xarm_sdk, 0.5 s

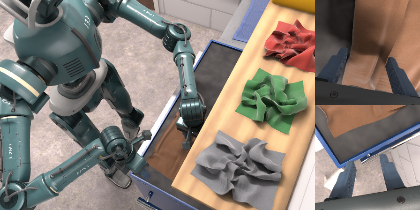R 444 -220 470, 26 -1 -96, 95 -18 26, 40. L 542 -20 423, 7 0 -100, -100 1 -7, 64. Base. Camera 736 -403 1417, -34 39 -86, 86 49 -12
right.set_servo_cartesian([443.7, -220.1, 470.2, 164.8, -2.1, 80.0])
right.set_gripper_position(307)
left.set_servo_cartesian([541.6, -19.6, 423.3, -176.0, 0.2, -90.3])
left.set_gripper_position(491)
base.move(0.0, 0.0, 0.0)

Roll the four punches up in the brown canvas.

left.set_servo_cartesian([542.4, -19.3, 426.8, -175.4, 0.3, -90.3])
base.move(-0.1, 0.0, 0.0)
